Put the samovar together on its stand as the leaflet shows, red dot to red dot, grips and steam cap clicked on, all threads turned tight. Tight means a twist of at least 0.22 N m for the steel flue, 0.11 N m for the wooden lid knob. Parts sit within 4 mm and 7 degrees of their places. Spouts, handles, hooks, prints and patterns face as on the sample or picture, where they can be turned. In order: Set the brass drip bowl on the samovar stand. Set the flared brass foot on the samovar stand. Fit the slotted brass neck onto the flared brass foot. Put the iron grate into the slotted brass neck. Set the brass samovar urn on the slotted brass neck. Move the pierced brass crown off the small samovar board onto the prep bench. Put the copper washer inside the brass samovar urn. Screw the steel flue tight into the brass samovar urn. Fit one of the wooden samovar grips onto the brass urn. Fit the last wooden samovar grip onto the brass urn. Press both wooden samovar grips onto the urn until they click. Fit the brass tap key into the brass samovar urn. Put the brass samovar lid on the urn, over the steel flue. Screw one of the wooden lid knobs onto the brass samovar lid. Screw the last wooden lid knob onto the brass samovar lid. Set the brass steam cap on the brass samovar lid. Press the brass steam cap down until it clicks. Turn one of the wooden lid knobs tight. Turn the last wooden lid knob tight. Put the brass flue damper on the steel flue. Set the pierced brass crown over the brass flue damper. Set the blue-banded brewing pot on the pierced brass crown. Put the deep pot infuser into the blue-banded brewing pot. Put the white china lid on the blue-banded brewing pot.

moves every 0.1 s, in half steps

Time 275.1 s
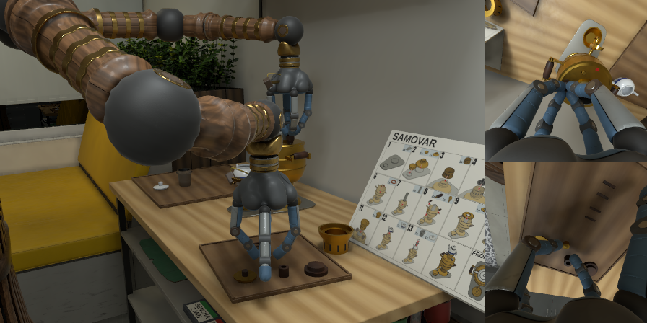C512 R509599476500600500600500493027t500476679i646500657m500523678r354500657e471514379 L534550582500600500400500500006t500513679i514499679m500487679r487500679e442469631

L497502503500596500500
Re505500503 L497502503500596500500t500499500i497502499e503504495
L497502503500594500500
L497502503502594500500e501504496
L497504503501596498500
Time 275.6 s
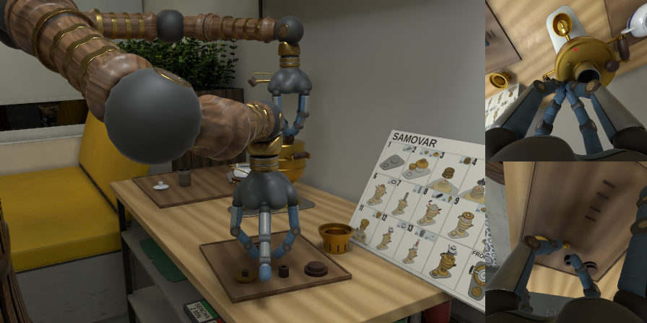C512 R509599475500600500600500493027t500476679i646500657m500523678r354500657e471514379 L534550582500600500439500579006t500512679i514499679m500487679r487500679e442469631

L497504503500596498500i497502499r501500500e503510497
L497502503500594500500i496502499
L499504502502594500500i496503498e506506492
L499504502502594500500t500500499
L497504503500594500500r501501499e505504495
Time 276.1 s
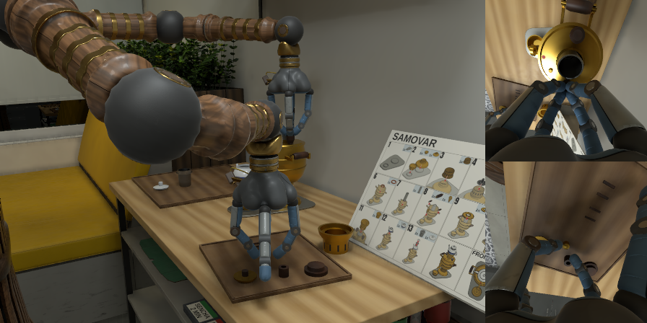C512 R509599476500600500600500493027t500476679i646500657m500523678r354500657e471514380 L534550582500600500525500597006t500512679i513500679m500487679r487500679e442471631

L497504503500596498500
L499504502500596498500e505506495
L499502502500594500500r502500499
L499502502500594500500t500500501e505504495
L497504503500596498500i496502498m501501499
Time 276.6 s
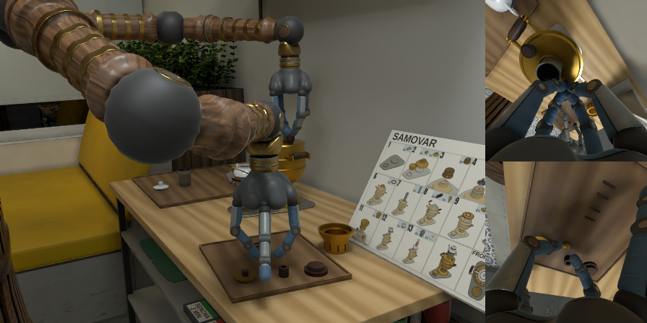C512 R509599476500600500600500493027t500476679i646500657m500523678r354500657e471514379 L534550582499600500592501539007t500513679i513500679m499487679r486500679e442471631

L497502503500596498500e501506498
L497502503500594498500r503500499
L498504500500572498500t500500499i498501499
L496504501502534500500i499500499
Lr503499498
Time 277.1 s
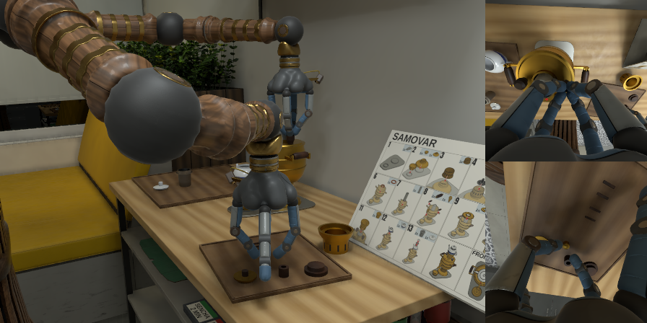C512 R509599476500600500600500493027t500476679i646500657m500523678r354500657e471514380 L534550582500600500596500471007t500514679i513501679m500487679r487501679e442472631

Lt500499500i499500500
L497504503500500500500
Lr503498499
hold
L496500501500478500500t500501500i502499500m501499500r501498499e503496495
L497492503500440500500
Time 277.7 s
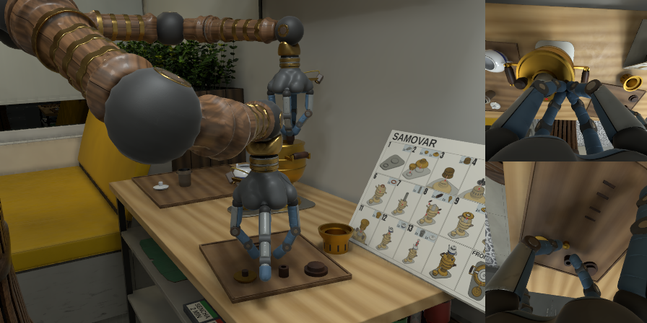C512 R509599476500600500600500493027t500476679i646500657m500523678r354500657e471514379 L534550582500600500597500477007t500513679i513501679m500487679r487500679e442471631

L497486503500412500500t500499500i500499500m500501500r503499498e503496497
L496488501500406500500i499500500r501500500e501496496
L496494499500406500500r500501501e504494493
L496498499500406500500
L498498500500406500500e503502495
